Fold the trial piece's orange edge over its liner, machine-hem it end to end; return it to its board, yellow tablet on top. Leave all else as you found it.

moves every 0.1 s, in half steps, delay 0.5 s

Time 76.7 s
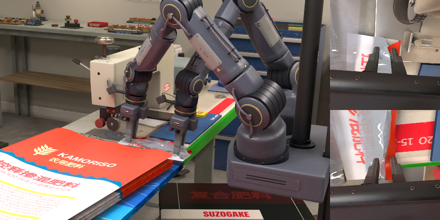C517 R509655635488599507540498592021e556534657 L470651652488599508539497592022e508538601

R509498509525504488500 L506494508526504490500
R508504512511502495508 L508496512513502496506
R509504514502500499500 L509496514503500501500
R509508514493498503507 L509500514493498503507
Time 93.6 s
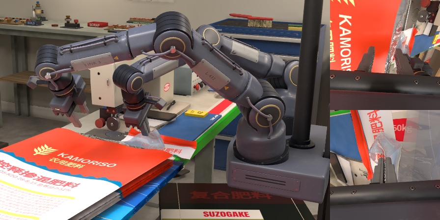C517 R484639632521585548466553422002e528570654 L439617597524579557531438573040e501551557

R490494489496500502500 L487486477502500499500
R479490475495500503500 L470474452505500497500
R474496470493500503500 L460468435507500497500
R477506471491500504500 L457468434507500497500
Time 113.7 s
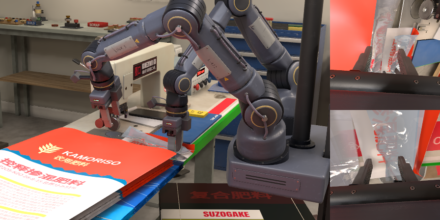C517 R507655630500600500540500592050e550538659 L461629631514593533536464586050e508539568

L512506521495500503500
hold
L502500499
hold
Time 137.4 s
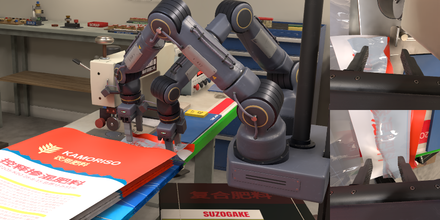C517 R507652630514593534537463586050e549547642 L474649657509598519540479589063e500545592

R506506508504500498500
R504510503505500497500
hold
R501502502
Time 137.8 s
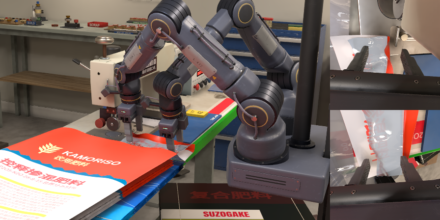C517 R508650634513594531537466586064e551543646 L474649657509598519540479589063e500545592

hold
hold
R504504503495500503500
R504508503486500507500
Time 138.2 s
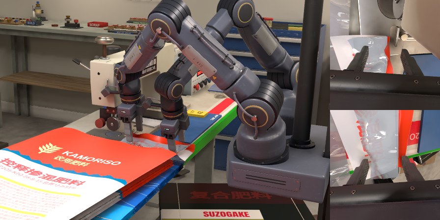C517 R509652635515593534537463585064e551544644 L474649657509598519540479589063e500545592

R504510503478500510503
R504512503477500511500
R504510503478500509508
R504508505485500505500
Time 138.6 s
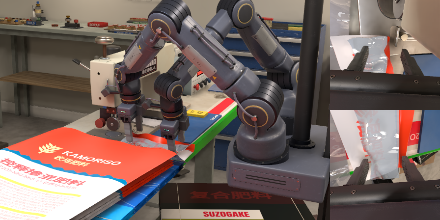C517 R509652635514593533537464586064e551544645 L474649657509598519540479589063e500545592

R505506506493500503506
R505504506495500503500
R505504506495500503503
R506504508495500503500
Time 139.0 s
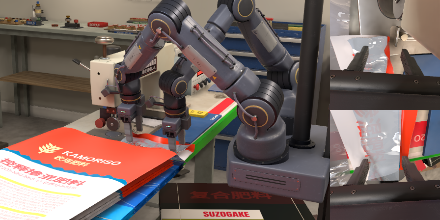C517 R509653636507598518539481590072e552539653 L474649657509598519540479589063e500545592

R506504508495500503500
R503506507492500502500
R504506505490500503500
R504506505493500503500
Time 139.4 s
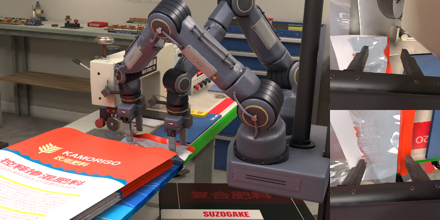C517 R509654636504599510539489591081e552537657 L474649657509598519540479589063e500545592

R504504503495500503500
hold
hold
hold
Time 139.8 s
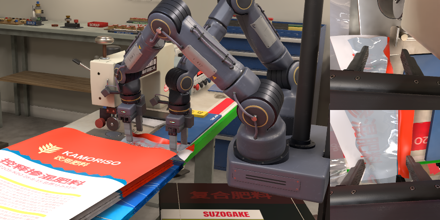C517 R510655638502600504539495592081e552536661 L474649657509598519540479589063e500545592

hold
hold
hold
hold
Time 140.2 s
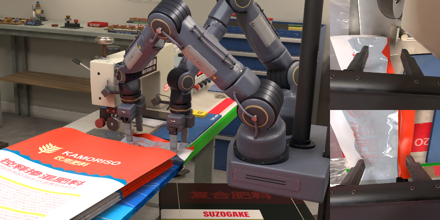C517 R510655638500600500539500592081e552535663 L474649657509598519540479589063e500545592

R503504501500500500500
R503504501498500501504
R503504501
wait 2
R503504501500500500504
hold
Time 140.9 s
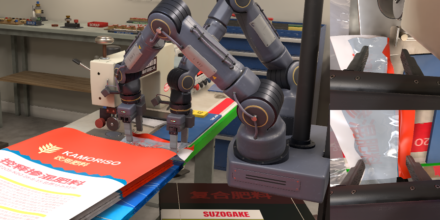C517 R510655638500600500539500592081e552535663 L474649657509598519540479589063e500545592

R503504501500500500503
hold
R504504503500500500504
hold
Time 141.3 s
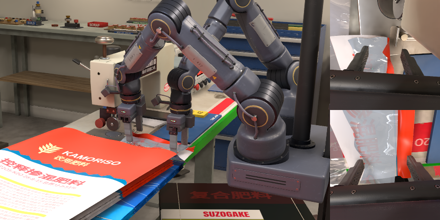C517 R510655638500600500539500592088e552535663 L474649657509598519540479589063e500545592

R504504503500500500503
hold
R504504503500500500504
hold
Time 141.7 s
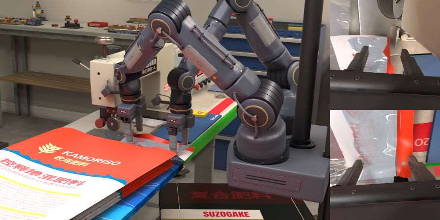C517 R510656638500600500539500592094e552535663 L474649657509598519540479589063e500545592

hold
R504504503
hold
hold
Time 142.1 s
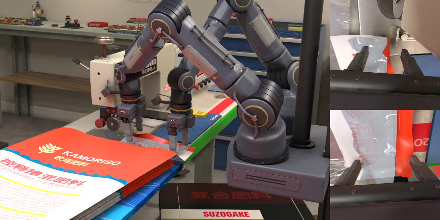C517 R510656638500600500539500592099e552535663 L474649657509598519540479589063e500545592

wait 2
R504504503500502500503
hold
R504504503500500500504
R503504501
R504504498
hold
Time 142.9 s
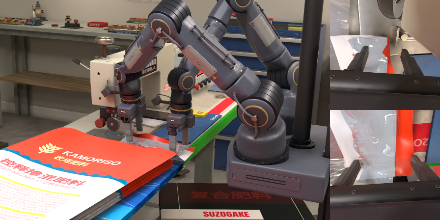C517 R510656638500600500539500592100e552535663 L474649657509598519540479589063e500545592

R502506499
R501504497
R503504496500500500503
R504504498500500500503
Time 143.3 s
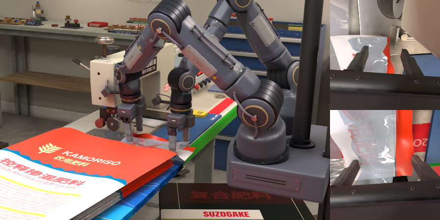C517 R510656639500600500539500592103e552535663 L474649657509598519540479589063e500545592

R502506499500500500503
hold
hold
hold
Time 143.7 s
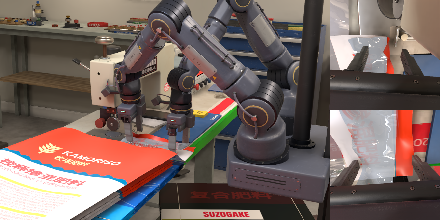C517 R510656638500600500539500592103e552535663 L474649657509598519540479589063e500545592

hold
hold
hold
hold
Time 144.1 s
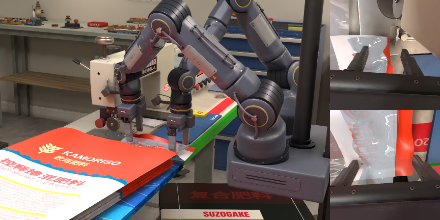C517 R510656638500600500539500592105e552535663 L474649657509598519540479589063e500545592

R503504501500500500497
hold
hold
R503504501500500500508
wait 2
R502504499502500499500
R502500499506500499497
R502496499512500501500
R502494499516502501500
R504492498521502501506
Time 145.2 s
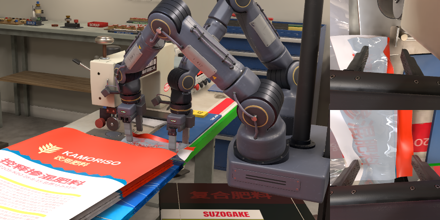C517 R510656638500600500539500592103e552535663 L474649657509598519540479589063e500545592

R503490496525500501500
R503488496528500498500
R503488496527502496500
R501490497521502497500
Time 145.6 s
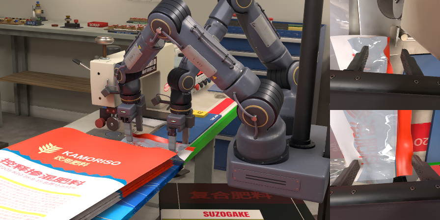C517 R510655638499600505540495592103e554535658 L474649657509598519540479589063e500545592

R502496499512502497500
hold
hold
hold
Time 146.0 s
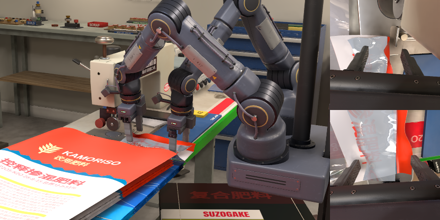C517 R510652637500597523540479589099e557537648 L474649657509598519540479589063e500545592

hold
L501490502502498499488
L503476501502496499460
L503464496503498501460
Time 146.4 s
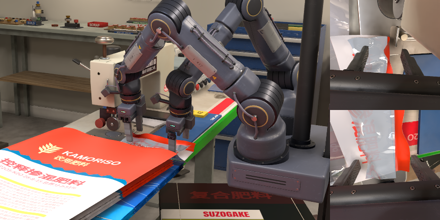C517 R510651637502596529541473587099e557539645 L474649657509598519540479589063e500545592

L503462492503500501460
L502476486506500504467
L504492480508500507500
L502498486
hold
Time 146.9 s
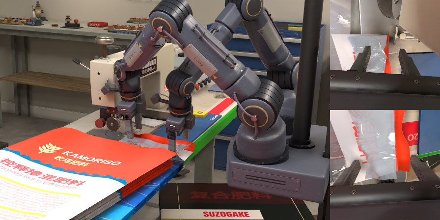C517 R510651637502596529541473587099e557539645 L474645657509598520539478590041e502543590

hold
L503500501
L504514500502500504500
L505528502504500505500
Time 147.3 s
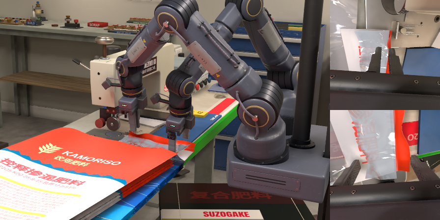C517 R510651637502596529541473587099e557539645 L474642653505597525539475589005e505540585

L504530503
L504524503504500503500
L504518503
L503512501
L503510501
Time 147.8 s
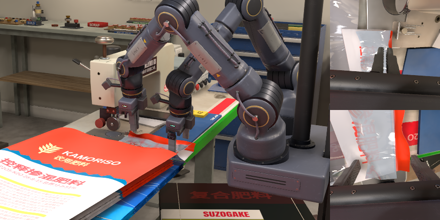C517 R510651637502596529541473587099e557539645 L474644653504597525540475588005e504541585

L502508504
L502504504
L503504501
hold
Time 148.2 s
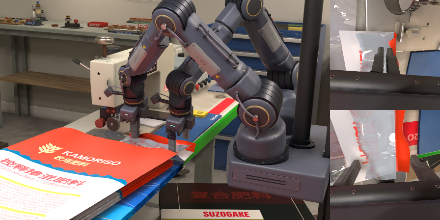C517 R510651637502596529541473587099e557539645 L474650654503596528540474588005e502542586

hold
hold
hold
L502504499
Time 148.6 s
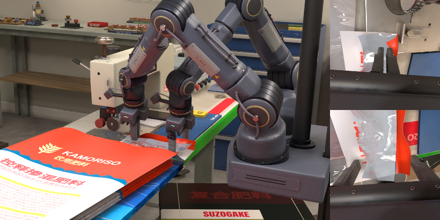C517 R510651637502596529541473587099e557539645 L474651654503596527540474588005e502543587

L499504494498500501500
L496504487495500503500
L494504483495500503500
L496504482495500503500
L496504482495500503500
L497504484495500503500
hold
